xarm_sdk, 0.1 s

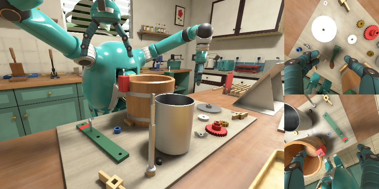R 414 -281 309, -2 -1 -100, -57 -82 2, 126, tips 0 -75 146, 12 74 147, -12 74 147. L 536 161 175, 0 0 -100, 45 -89 0, 64, tips 0 41 145, 12 -40 146, -12 -40 146. Base. Camera 825 -518 296, -69 67 -28, 69 72 0
right.set_servo_cartesian([413.5, -281.3, 309.1, 178.7, 0.5, -34.5])
right.set_gripper_position(850)
right.move_thumb(0.0, -75.0, 145.5)
right.move_index(11.5, 73.7, 146.7)
right.move_middle(-11.5, 73.7, 146.7)
left.set_servo_cartesian([536.3, 160.7, 174.9, 179.8, 0.2, 26.7])
left.set_gripper_position(429)
left.move_thumb(0.0, 41.0, 145.3)
left.move_index(11.5, -39.7, 146.4)
left.move_middle(-11.5, -39.7, 146.4)
base.move(0.0, 0.0, 0.0)

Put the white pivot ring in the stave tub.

right.set_servo_cartesian([413.7, -281.5, 308.9, 178.8, 0.5, -34.5])
right.move_thumb(0.0, -74.9, 145.6)
right.move_index(11.5, 73.6, 146.8)
right.move_middle(-11.5, 73.6, 146.8)
left.set_servo_cartesian([568.2, 129.7, 137.5, 179.3, 0.0, 24.8])
left.set_gripper_position(434)
left.move_thumb(0.0, 41.6, 145.3)
left.move_index(11.5, -39.6, 146.4)
left.move_middle(-11.5, -39.6, 146.4)
base.move(-0.1, 0.1, 0.0)
